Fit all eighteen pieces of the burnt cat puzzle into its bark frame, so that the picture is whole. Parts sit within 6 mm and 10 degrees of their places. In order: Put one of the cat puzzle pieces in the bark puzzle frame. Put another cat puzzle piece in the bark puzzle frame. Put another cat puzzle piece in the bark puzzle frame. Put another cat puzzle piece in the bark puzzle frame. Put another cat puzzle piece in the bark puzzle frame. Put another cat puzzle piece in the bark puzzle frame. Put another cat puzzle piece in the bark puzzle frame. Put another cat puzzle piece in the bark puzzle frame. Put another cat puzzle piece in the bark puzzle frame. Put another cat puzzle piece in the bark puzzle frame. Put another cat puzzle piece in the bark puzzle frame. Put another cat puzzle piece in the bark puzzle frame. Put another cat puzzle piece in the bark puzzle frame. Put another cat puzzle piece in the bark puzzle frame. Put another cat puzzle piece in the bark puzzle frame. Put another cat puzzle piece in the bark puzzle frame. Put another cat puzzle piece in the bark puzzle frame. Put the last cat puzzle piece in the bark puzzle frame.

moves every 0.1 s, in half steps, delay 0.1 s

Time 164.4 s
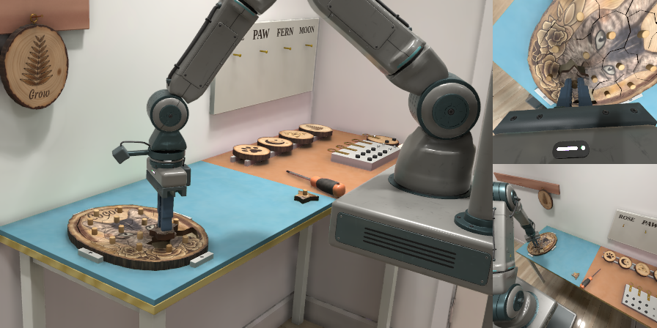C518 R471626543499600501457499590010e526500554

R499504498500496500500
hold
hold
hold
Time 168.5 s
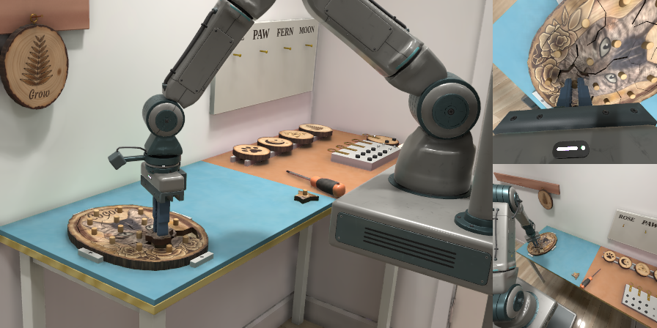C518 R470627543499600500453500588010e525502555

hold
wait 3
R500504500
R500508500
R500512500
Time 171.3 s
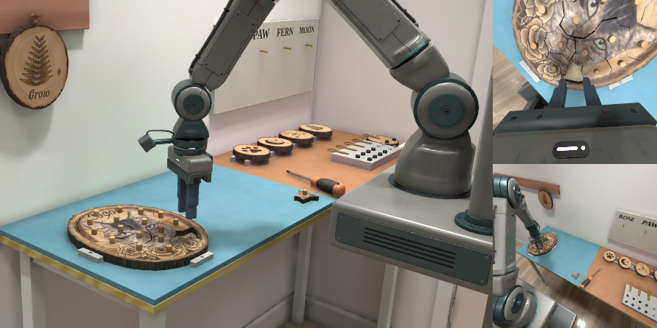C518 R483622556499600500452500587029e533493562

R577500582
R577500582
R577498582
R577498582
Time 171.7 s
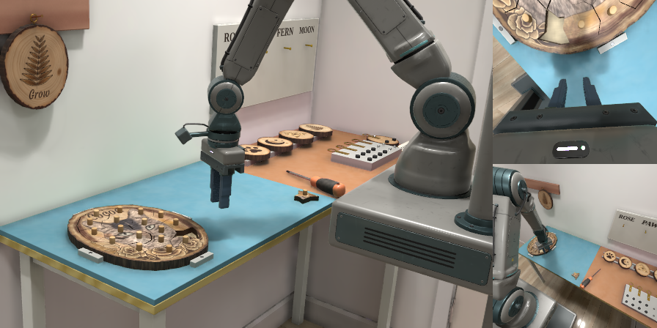C518 R499622573500600500451500587029e541487572

R576500580
R577500582
R577500582
R577498582
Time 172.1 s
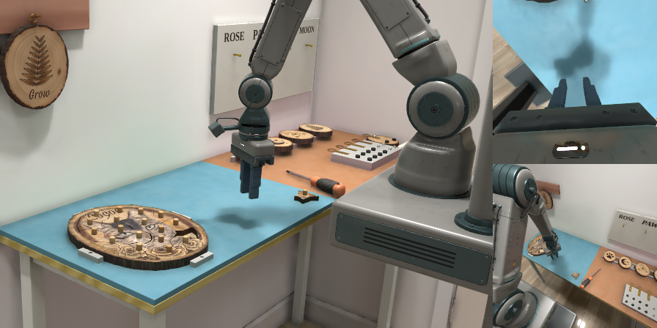C518 R515622589500600500451500587029e550484581

R575500581501500502500
R575500581
R576502580
R577502582
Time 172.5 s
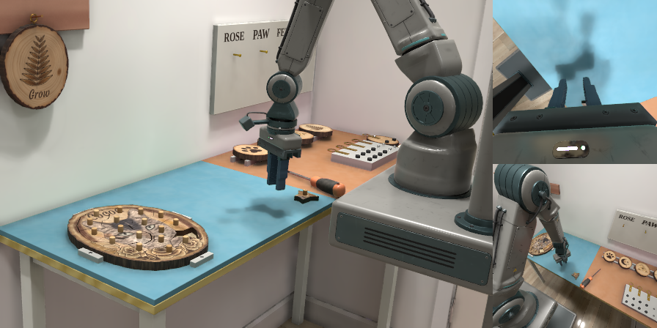C518 R531622605499600501451499587029e560482591

R573510580
R565522569
R552534556
R534542537
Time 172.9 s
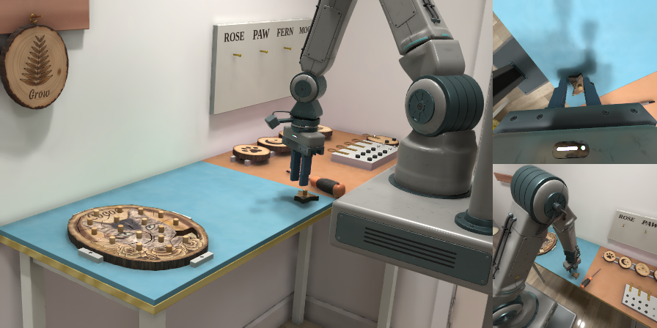C518 R545625620499600500451499587029e570484602

R520542522
R506534508
R501520502
R502510499
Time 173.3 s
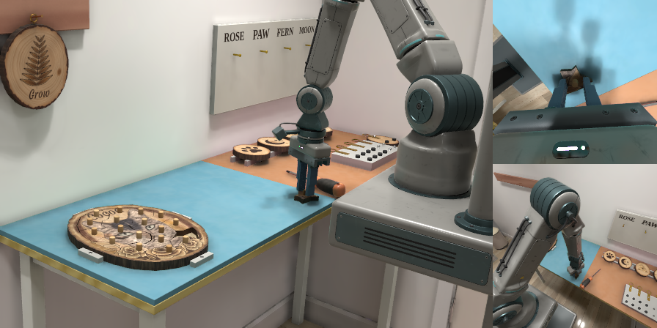C518 R549633624499600501451499587029e569489609

hold
R500500500
hold
R500500500500500500472
hold
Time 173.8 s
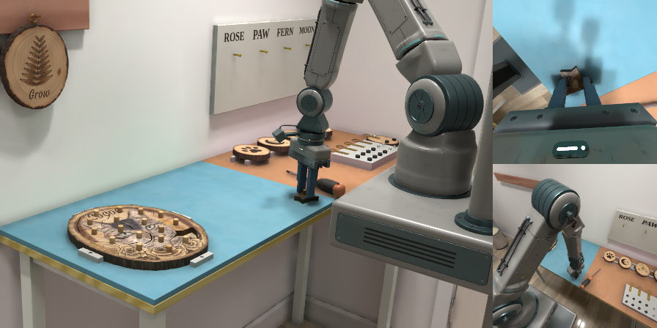C518 R549633624500600501451499587029e568490609

hold
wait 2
R500490500
R500476500
R496456498
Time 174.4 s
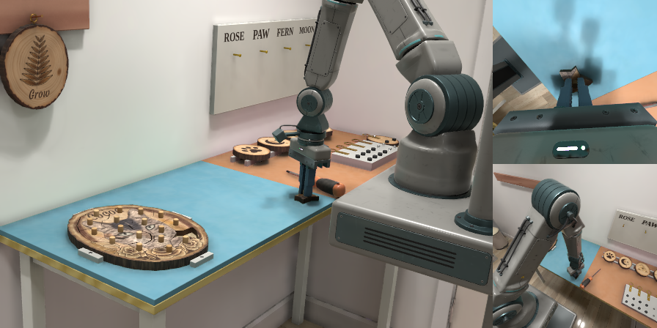C518 R549633624500600501451499587010e568490609

R493442495500502500500
R481442479500508500500
R465456462500514500500
R444474442500518500500
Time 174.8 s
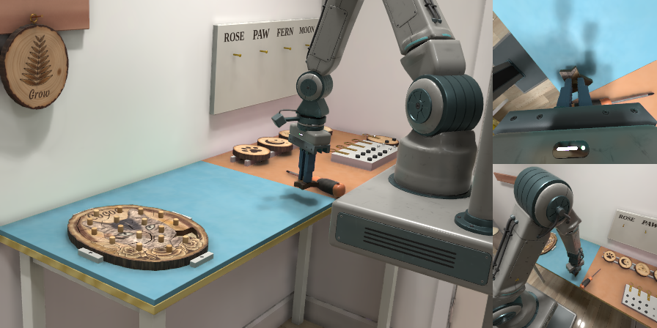C518 R548623623499600501453499588010e574483603

R432490427499518498500
R425498419497520500500
R423500416498520501500
R424500417500518500500
